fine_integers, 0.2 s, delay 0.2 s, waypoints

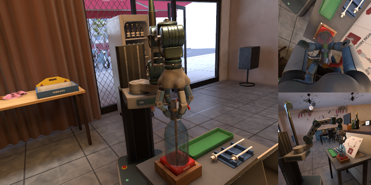R 662 5 271, 0 0 -100, 100 7 0, 36, tips 0 -27 157, 29 0 157, 0 28 157, -26 0 157. Camera 1227 -228 523, -95 18 -27, 21 97 -9
66176,533,27073,-21461,-22925,-38,3561,0,-2676,15714,2870,0,15737,0,2785,15708,-2624,0,15672

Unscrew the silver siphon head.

66211,661,27265,-12387,-28840,-42,2082,0,-527,14662,-431,0,13935,0,-366,13957,327,0,14021
